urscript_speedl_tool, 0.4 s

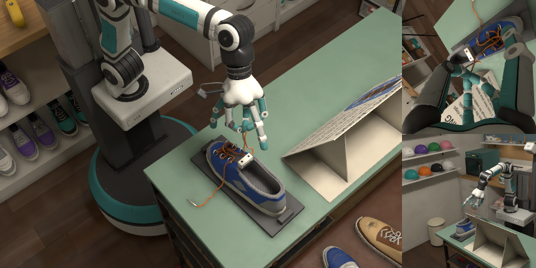R 38 899 647, 7 90 -42, 73 24 63, 0, tips 0 -6 135, 89 -29 145, 4 4 136, -7 4 134, -89 -29 145. Base. Camera 1114, -7 81 58, 100 8 0

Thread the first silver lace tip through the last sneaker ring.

speedl(in_tool([-0.014, -0.011, -0.038, 0.00, 0.00, 0.00]), a=5)
rq_move(255)
set_thumb([0.000, 0.000, 0.000])
set_index([0.000, 0.000, 0.000])
set_middle([0.000, 0.000, 0.000])
set_ring([0.000, 0.000, 0.000])
set_little([0.000, 0.000, 0.000])
set_base([0.000, 0.000, 0.000])
